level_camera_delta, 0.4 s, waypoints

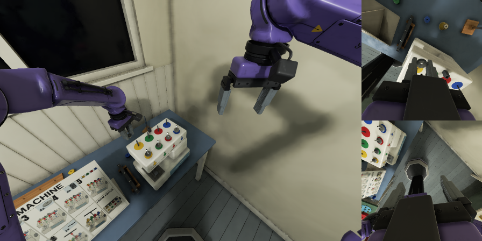R 160 198 261, 0 100 0, 100 0 3, 94. L -257 455 385, -1 100 0, 39 0 92, 26. Base. Camera 1466, 0 68 73, 100 0 0

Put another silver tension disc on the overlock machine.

R500500500 L664478518500531500474 B500500500
